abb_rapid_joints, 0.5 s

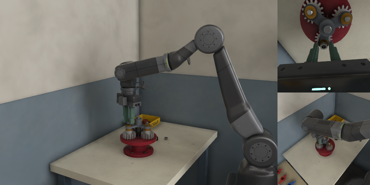R joints -4 33 70 0 76 -62, 597 -30 957, 0 0 -100, -91 42 0, 26. Torso joints 349. Base. Camera 103 1085 1347, 36 -91 -21, -93 -37 -1
MoveAbsJ [-3.7,33.4,70.4,0.2,76.2,-61.8], vmax, fine, tool0;
g_MoveTo 26.0;
Set_torso [348.6];
Set_base [0.0,0.0,0.0];

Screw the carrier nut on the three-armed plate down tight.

MoveAbsJ [-3.8,33.3,70.4,-0.1,76.1,-121.7], vmax, fine, tool0;
